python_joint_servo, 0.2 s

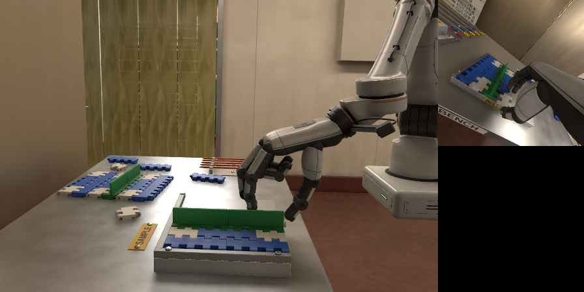R joints -58 24 104 -84 52 94, 532 469 58, 25 -1 -97, 97 1 25, 54, tips 21 29 177, 34 105 178, 9 104 178, -14 57 94, -30 55 84. Torso joints 452. Base. Camera 605 1213 315, 4 -98 -19, -100 -5 2
arm.servo_j([-1.011, 0.414, 1.819, -1.467, 0.903, 1.637])
arm.gripper.move(0.054)
arm.move_thumb(0.021, 0.029, 0.177)
arm.move_index(0.034, 0.105, 0.178)
arm.move_middle(0.009, 0.104, 0.178)
arm.move_ring(-0.014, 0.057, 0.094)
arm.move_little(-0.030, 0.055, 0.084)
torso.move(0.452)
base.move(0.000, 0.000, 0.000)

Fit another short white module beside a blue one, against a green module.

arm.servo_j([-1.000, 0.424, 1.807, -1.478, 0.896, 1.643])
arm.gripper.move(0.055)
arm.move_thumb(0.021, 0.028, 0.177)
arm.move_index(0.034, 0.104, 0.178)
arm.move_ring(-0.014, 0.057, 0.093)
